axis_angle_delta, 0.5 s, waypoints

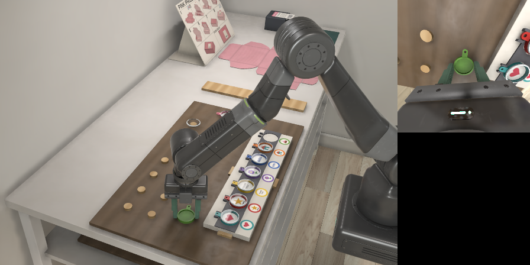R 560 213 28, 0 0 -100, -93 -36 0, 49. Base. Camera 223 1006 886, 30 -77 -56, -93 -37 2

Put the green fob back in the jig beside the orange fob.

position: -0.1 -0.4 2.4; rotation: -0.09 0.08 0.99 1.0; gripper: 4.3
base: 0.0 0.0 0.0
